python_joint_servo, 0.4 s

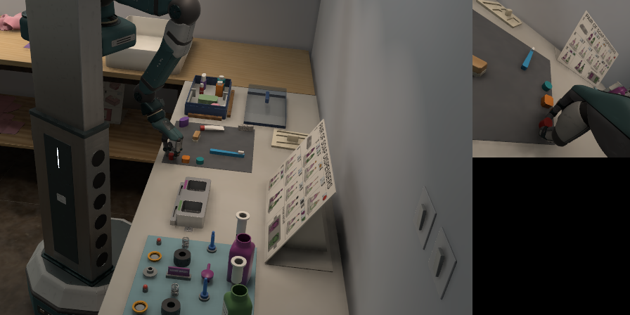R joints 88 82 129 -67 0, 86 -306 21, 0 0 -100, 3 -100 0, 6, tips 15 30 124, 16 59 125, 6 44 72. Torso joints 838. Base. Camera -1257 -1331 1026, 75 43 -51, 54 -84 10
arm.servo_j([1.537, 1.428, 2.246, -1.178, 0.004])
arm.gripper.move(0.006)
arm.move_thumb(0.015, 0.030, 0.124)
arm.move_index(0.016, 0.059, 0.125)
arm.move_middle(0.006, 0.044, 0.072)
torso.move(0.838)
base.move(0.000, 0.000, 0.000)

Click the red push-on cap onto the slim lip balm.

arm.servo_j([1.537, 1.418, 2.256, -1.177, 0.004])
arm.gripper.move(0.000)
arm.move_thumb(0.016, 0.045, 0.120)
arm.move_index(0.018, 0.044, 0.120)
arm.move_middle(0.006, 0.044, 0.068)
